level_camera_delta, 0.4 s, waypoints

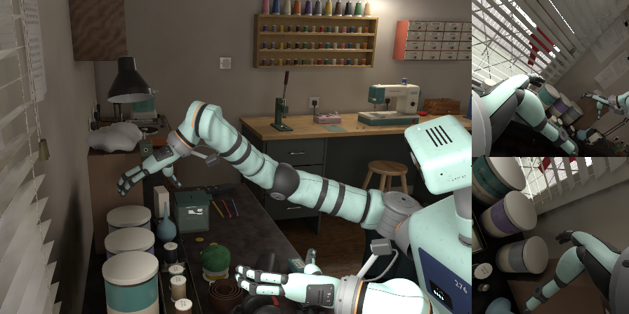R -185 357 887, -24 93 27, -85 -7 -53, 81, tips 13 -27 93, 18 105 94, 3 106 95. L 69 355 598, -45 0 89, 89 -1 45, 81, tips 13 27 93, 18 -106 93, 3 -106 95. Camera 539, 1 29 96, 100 -2 0

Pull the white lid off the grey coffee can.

R466516491502499502500t500500500i500500500m500500501 L500500501500500500500t500500499i500500500m500500500
